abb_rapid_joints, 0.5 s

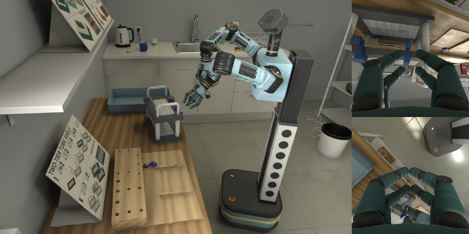R joints 121 25 -110 103 -64 78 90, 426 -55 261, 0 0 -100, -94 33 0, 0, tips 19 -10 129, 19 6 128, -19 8 128, -19 -8 128. L joints 117 24 -126 121 -118 86 -135, 490 158 192, 59 40 -70, -59 81 -4, 18, tips 19 17 132, 19 -18 131, -19 -17 132, -19 17 131. Torso joints 716. Base. Camera 317 1491 859, 16 -86 -49, -98 -19 2
T_ROB_R: MoveAbsJ [121.3,25.5,-110.5,103.5,-64.0,78.5,89.6], vmax, fine, tool0;
T_ROB_R: g_MoveTo 0.0;
T_ROB_R: Set_thumb [18.6,-9.9,129.2];
T_ROB_R: Set_index [18.6,6.2,127.5];
T_ROB_R: Set_middle [-18.6,7.7,127.6];
T_ROB_R: Set_ring [-18.6,-8.1,127.8];
T_ROB_L: MoveAbsJ [116.5,24.4,-125.9,120.6,-117.7,85.7,-134.8], vmax, fine, tool0;
T_ROB_L: g_MoveTo 18.5;
T_ROB_L: Set_thumb [19.0,17.0,131.5];
T_ROB_L: Set_index [18.6,-17.7,131.1];
T_ROB_L: Set_middle [-18.6,-17.4,131.5];
T_ROB_L: Set_ring [-18.6,17.2,131.5];
Set_torso [716.0];
Set_base [0.0,0.0,0.0];

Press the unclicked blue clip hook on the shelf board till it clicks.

T_ROB_R: MoveAbsJ [121.3,25.5,-110.5,103.5,-64.0,78.5,89.7], vmax, fine, tool0;
T_ROB_R: Set_thumb [18.6,0.1,123.7];
T_ROB_R: Set_index [18.6,-8.7,118.8];
T_ROB_R: Set_middle [-18.6,-7.7,119.4];
T_ROB_R: Set_ring [-18.6,6.8,119.8];
T_ROB_L: MoveAbsJ [108.6,28.3,-113.1,86.7,-87.4,90.6,-118.5], vmax, fine, tool0;
T_ROB_L: g_MoveTo 0.0;
T_ROB_L: Set_thumb [19.0,5.4,131.6];
T_ROB_L: Set_index [18.6,-8.5,131.2];
T_ROB_L: Set_middle [-18.6,-6.4,131.6];
T_ROB_L: Set_ring [-18.6,6.2,131.5];
Set_base [0.1,0.3,0.0];
